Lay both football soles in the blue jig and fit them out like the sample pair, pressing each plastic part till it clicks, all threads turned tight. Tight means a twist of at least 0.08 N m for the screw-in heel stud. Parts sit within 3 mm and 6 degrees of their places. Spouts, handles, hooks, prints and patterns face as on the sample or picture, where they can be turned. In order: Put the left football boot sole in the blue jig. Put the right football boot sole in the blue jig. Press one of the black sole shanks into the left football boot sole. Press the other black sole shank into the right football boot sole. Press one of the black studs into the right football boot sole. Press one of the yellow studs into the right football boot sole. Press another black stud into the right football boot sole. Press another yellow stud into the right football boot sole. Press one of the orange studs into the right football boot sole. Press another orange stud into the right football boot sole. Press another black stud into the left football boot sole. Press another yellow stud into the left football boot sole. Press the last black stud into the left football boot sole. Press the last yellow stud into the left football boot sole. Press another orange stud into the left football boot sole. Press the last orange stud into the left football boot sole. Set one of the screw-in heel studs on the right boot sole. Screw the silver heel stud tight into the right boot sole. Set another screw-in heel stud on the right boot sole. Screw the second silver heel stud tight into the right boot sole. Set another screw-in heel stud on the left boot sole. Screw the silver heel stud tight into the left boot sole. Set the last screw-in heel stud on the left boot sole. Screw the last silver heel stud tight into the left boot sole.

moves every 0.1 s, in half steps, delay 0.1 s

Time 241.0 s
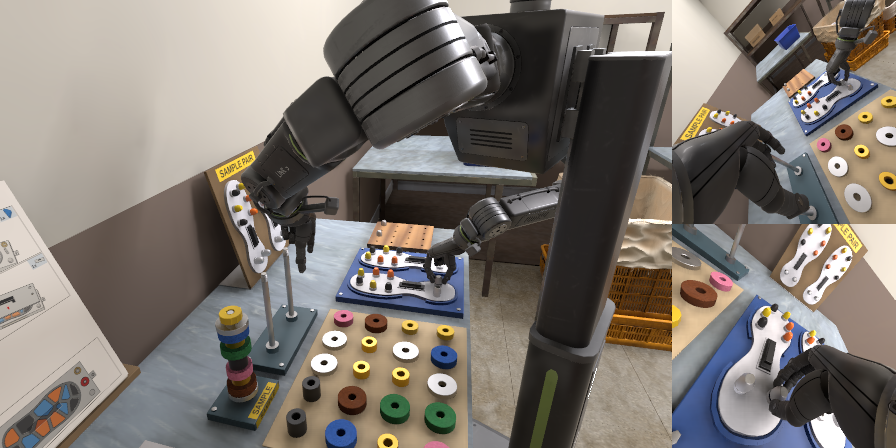C524 R559631465499600499421500561014t512526604i520551605m505552605r491537547l482535542e648576477 L485583409500600500486500401038t513495604i512427605m505464563r491467555l482467550e513503331

R504500500502480499500t500498500i500502500m500502500
R503500503500426500500t501495500i500506500m500505500r500499501l500500501
R502500504500388500500i500507500m500505500r500500503
R502498504501372502500i500505500r500499504l500499503e496494685
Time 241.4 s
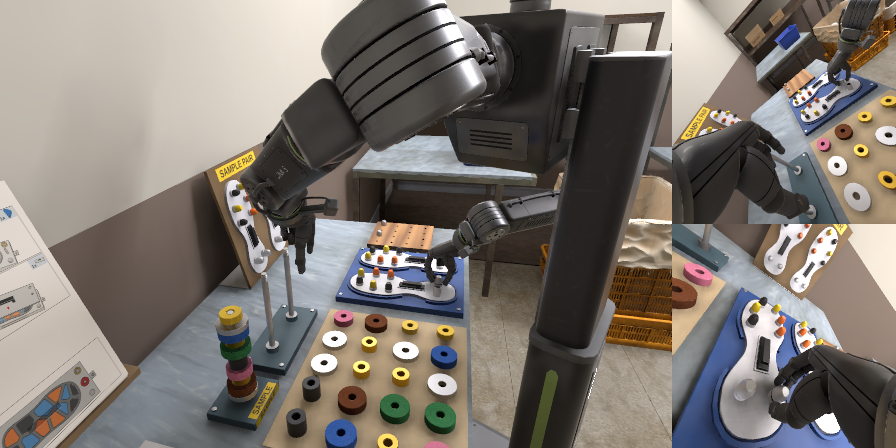C524 R559631465500600500423500564020t511523604i520555605m506556605r491536547l482535543e649575473 L485583408500600500486500401038t513495604i512427605m505464563r491467555l482467550e513503331

R501498502501366502500i500502500m500501500r500498506l501497504
R501498502500364500500l501498505
R503500503500364500500i500499500r500500502l500500503
R504498505497366499500r500500502l500500502
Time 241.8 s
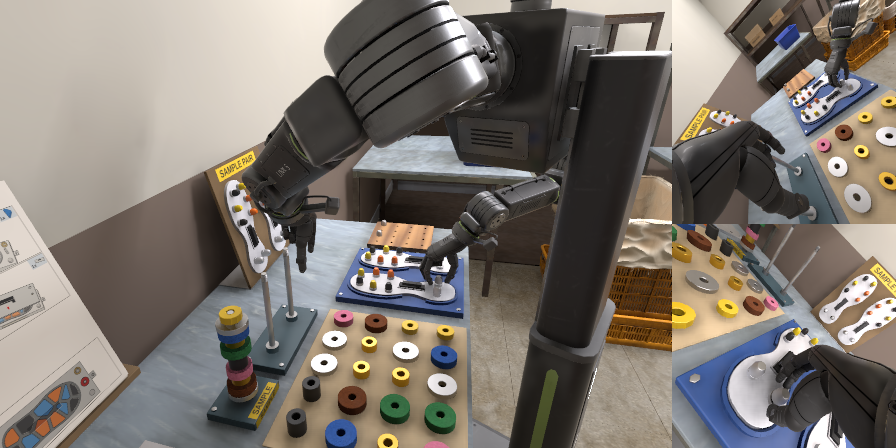C524 R559631464500600501400500498027t512520604i520560605m506560605r492534553l482532547e647574502 L485583409500600500486500401038t513495604i512427605m505464563r491467555l482467550e513503331

R505498507497370499500
R503498507497376499500l500500501
R503500507497380499500l500500501
R501500506499384498500
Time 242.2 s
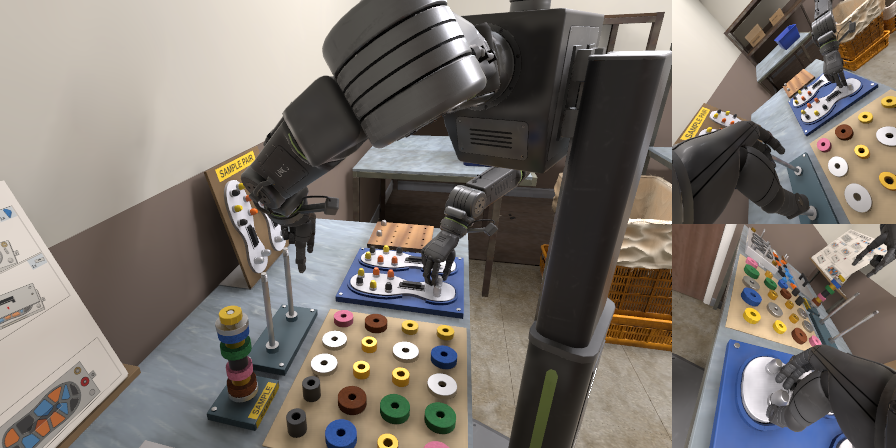C524 R559631464499600501426500432027t512520604i520559605m506559605r492534555l482532549e630568527 L485583409500600500486500401038t513495604i512427605m505464563r491467555l482467550e513503331

R501498506500388500500
R502498504500390500500
R503498503499388498500
R504500500499384498500
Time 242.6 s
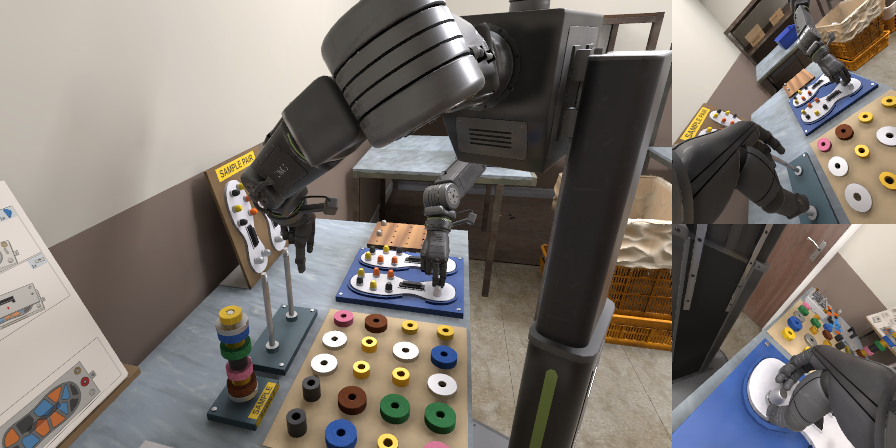C524 R559631465499600500473500404026t512520604i520559605m505558605r492534555l482532550e608560539 L485583409500600500486500401038t513495604i512427605m505464563r491467555l482467550e513503331

R504498498499376498500m500504501
R502498499500370500500m500504501
R500496500502364499500m500501500e362480449
R500498500502362499500t500501501i500497500m500497500
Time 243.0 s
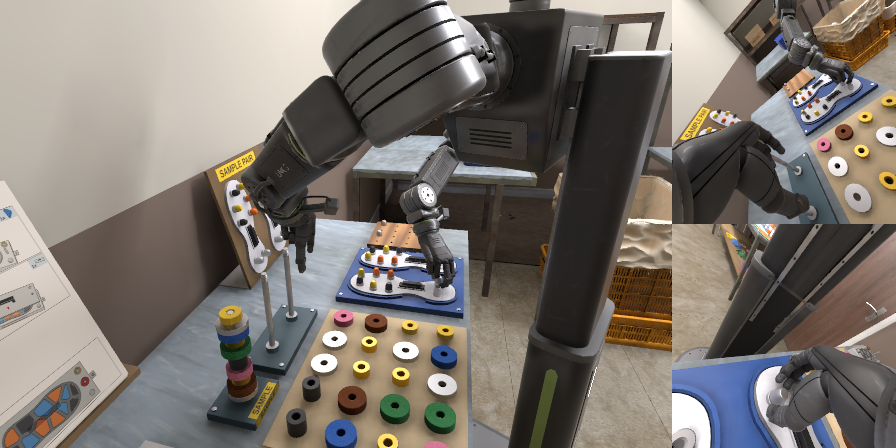C524 R559631465499600500544500410027t512520604i520559605m505560605r492534555l482532550e587556538 L485583409500600500486500401038t513495604i512427605m505464563r491467555l482467550e513503331

R500498500502362499500t500504501i500495500m500495500e369474426
R500498500502370499500i500495500m500495500e376466421
R500498500502404499500t500505500i500495500m500495500
Rt500505500i500495500m500495500
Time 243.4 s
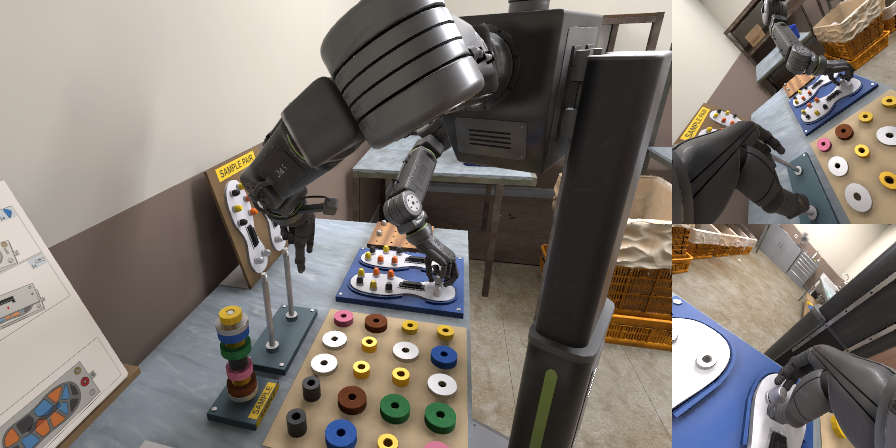C524 R559631465499600499593501464020t512522605i520555605m505556605r492534555l482532550e567553528 L484583409500600500486500401038t513495604i512427605m505464563r491467555l482467550e513503331

Rt500506500i500495500m500495500
Rt500501500i499500500m500495500
Ri499500499m500494499
Rt501505499i499496499m500499499
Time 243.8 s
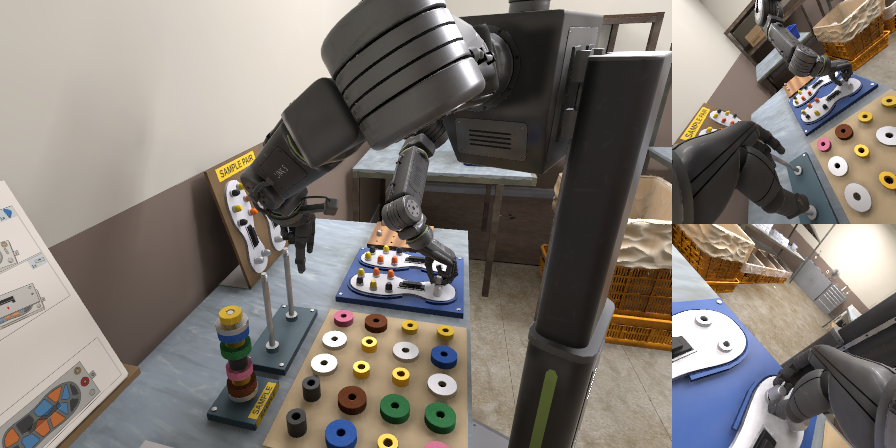C524 R559631465500600500599500487014t512525605i520552606m505550606r492534555l482532550e561550523 L485583409500600500486500401038t513495604i512427605m505464563r491467555l482467550e513503331

R502500499500522500500t501511497i500493498m500498498r500500499
R502500499500562500500t501516496i499492498m500496498r500500497l501500498e538504538
R503502501500600500500
R503502503500624500500t502513496
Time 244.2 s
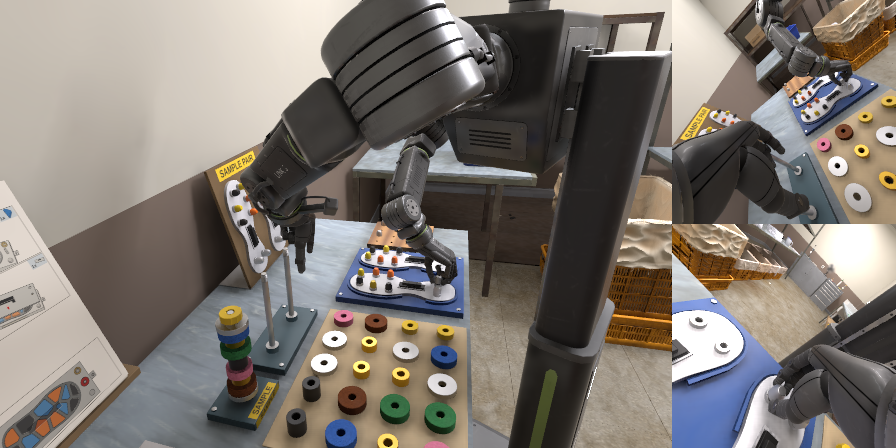C524 R559631465500600500597500477012t512526605i521552606m505549605r492534554l482532549e563551525 L484583408500600500486500401038t513495604i512427605m505464563r491467555l482467550e513503331

R503502503498634501500t504515496i499492498m499495498r500500498l501501498e606510573
R504500500498638501500t505516494i499491497m499494497r500500498
R504500500497636499500t505518494i498491497m499493497r500500498l500500498
R504500500497630499500m500494497r500500498l500500498
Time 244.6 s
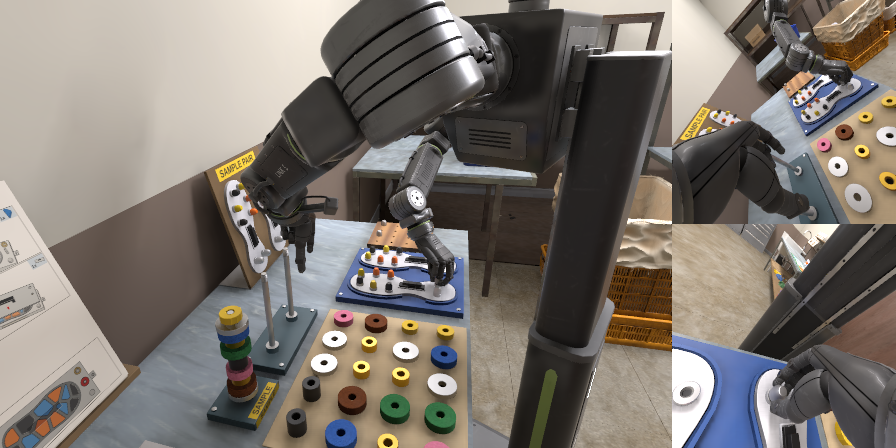C524 R559631465499600501567501426011t510526605i521551606m505549605r492534552l483533547e578552536 L485583409500600500486500401038t513495604i512427605m505464563r491467555l482467550e513503331

R504500500497622499500t506518494m500495498r500500498
R504500500498614501500
R505500498496610502500r500501498l500501498
R505500498496608502500
